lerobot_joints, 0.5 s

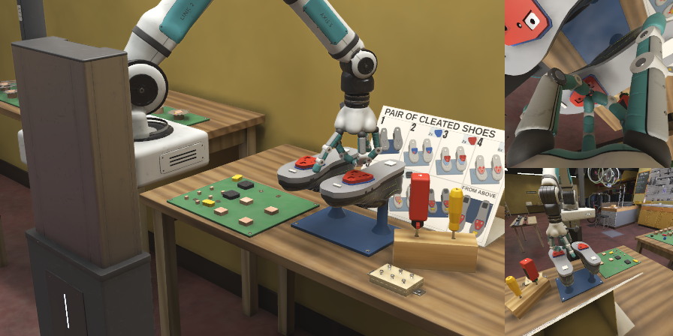R joints 27 32 106 0 42 63, 525 -231 213, 0 0 -100, 0 -100 0, 9, tips 0 -12 132, 103 -34 138, 8 11 132, -8 11 132, -104 -34 136. Torso joints 763. Base. Camera -801 -1197 809, 66 66 -35, 70 -71 -2
{"j1.pos": 26.5, "j2.pos": 32.0, "j3.pos": 106.3, "j4.pos": 0.4, "j5.pos": 41.6, "j6.pos": 63.4, "grip.pos": 6, "thumb_x.pos": 0.0, "thumb_y.pos": -12.2, "thumb_z.pos": 132.3, "index_x.pos": 103.0, "index_y.pos": -33.6, "index_z.pos": 137.6, "middle_x.pos": 7.5, "middle_y.pos": 10.6, "middle_z.pos": 132.4, "ring_x.pos": -7.6, "ring_y.pos": 10.6, "ring_z.pos": 132.3, "little_x.pos": -103.6, "little_y.pos": -33.6, "little_z.pos": 136.3, "t1.pos": 763.4, "forward.pos": 0.0, "left.pos": 0.0, "turn_left.pos": 0.0}

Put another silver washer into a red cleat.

{"j1.pos": 26.8, "j2.pos": 32.3, "j3.pos": 106.4, "j4.pos": 0.0, "j5.pos": 41.2, "j6.pos": 63.3, "grip.pos": 4, "thumb_x.pos": 0.0, "thumb_y.pos": -11.4, "thumb_z.pos": 131.8, "index_x.pos": 107.8, "index_y.pos": -35.0, "index_z.pos": 133.4, "middle_x.pos": 6.7, "middle_y.pos": 9.9, "middle_z.pos": 131.9, "ring_x.pos": -7.2, "ring_y.pos": 9.8, "ring_z.pos": 131.8, "little_x.pos": -103.3, "little_y.pos": -33.4, "little_z.pos": 136.5, "t1.pos": 763.4, "forward.pos": 0.0, "left.pos": 0.0, "turn_left.pos": 0.0}
